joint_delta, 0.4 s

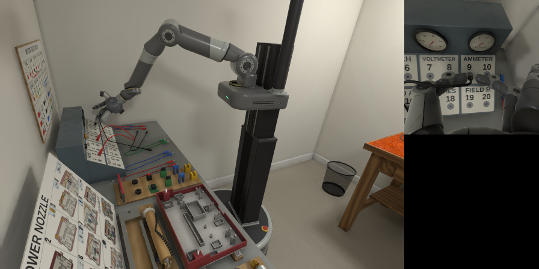R joints 10 66 -19 84 -44 -41 145, 827 -219 124, 76 7 -64, 13 -99 5, 16, tips 0 -21 158, 30 125 157, 0 18 161, -30 124 158. Torso joints 919. Base. Camera 566 1036 609, -26 -87 -43, -96 26 6

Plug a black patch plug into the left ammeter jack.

R500500500500500500500489t500505499i500500500m500494499r500501499 B500500500
